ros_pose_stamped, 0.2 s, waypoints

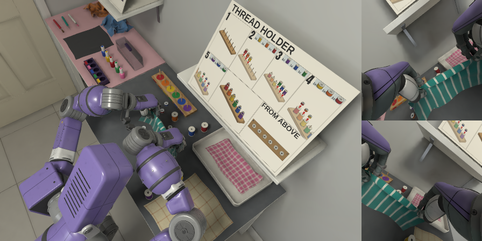R 555 41 186, 16 -2 -99, 98 -11 16, 0, tips 15 42 123, 20 55 125, 4 54 124, -13 52 121. L 571 200 187, 16 -2 -99, -98 11 -16, 0, tips 16 -41 123, 21 -55 125, 4 -55 124, -13 -51 122. Base. Camera 274 -368 1081, 34 45 -83, 79 -61 0
right_pose: {position: {x: 0.5545, y: 0.0406, z: 0.1862}, orientation: {x: 0.743, y: 0.665, z: 0.053, w: 0.058}}
right_gripper: {position: 0.0000}
right_thumb: {thumb_x: 0.0154, thumb_y: 0.0416, thumb_z: 0.1225}
right_index: {index_x: 0.0204, index_y: 0.0550, index_z: 0.1248}
right_middle: {middle_x: 0.0042, middle_y: 0.0541, middle_z: 0.1238}
right_ring: {ring_x: -0.0128, ring_y: 0.0520, ring_z: 0.1215}
left_pose: {position: {x: 0.5710, y: 0.2002, z: 0.1867}, orientation: {x: -0.665, y: 0.743, z: -0.059, w: 0.053}}
left_gripper: {position: 0.0000}
left_thumb: {thumb_x: 0.0159, thumb_y: -0.0409, thumb_z: 0.1227}
left_index: {index_x: 0.0213, index_y: -0.0550, index_z: 0.1251}
left_middle: {middle_x: 0.0037, middle_y: -0.0555, middle_z: 0.1244}
left_ring: {ring_x: -0.0127, ring_y: -0.0513, ring_z: 0.1217}
base: {forward: 0.0000, left: 0.0000, turn_left: 0.000}

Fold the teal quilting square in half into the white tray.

right_pose: {position: {x: 0.5596, y: 0.0306, z: 0.1873}, orientation: {x: 0.742, y: 0.665, z: 0.058, w: 0.061}}
right_thumb: {thumb_x: 0.0159, thumb_y: 0.0470, thumb_z: 0.1205}
right_index: {index_x: 0.0202, index_y: 0.0509, index_z: 0.1234}
right_middle: {middle_x: 0.0042, middle_y: 0.0544, middle_z: 0.1234}
right_ring: {ring_x: -0.0128, ring_y: 0.0519, ring_z: 0.1215}
left_pose: {position: {x: 0.5760, y: 0.1902, z: 0.1858}, orientation: {x: -0.664, y: 0.743, z: -0.063, w: 0.058}}
left_thumb: {thumb_x: 0.0166, thumb_y: -0.0479, thumb_z: 0.1201}
left_index: {index_x: 0.0206, index_y: -0.0500, index_z: 0.1233}
left_middle: {middle_x: 0.0040, middle_y: -0.0545, middle_z: 0.1241}
left_ring: {ring_x: -0.0127, ring_y: -0.0512, ring_z: 0.1217}
